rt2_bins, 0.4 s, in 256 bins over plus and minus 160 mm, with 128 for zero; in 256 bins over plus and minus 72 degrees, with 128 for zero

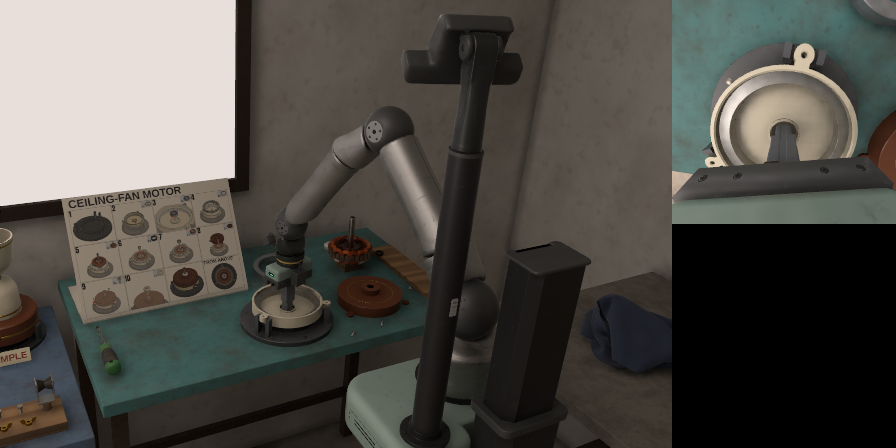R 516 150 842, 0 1 -100, 29 -96 -1, 0. Camera -845 797 1748, 79 -45 -41, -47 -88 6

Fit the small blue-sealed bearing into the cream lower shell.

0 138 110 155 129 125 128 220
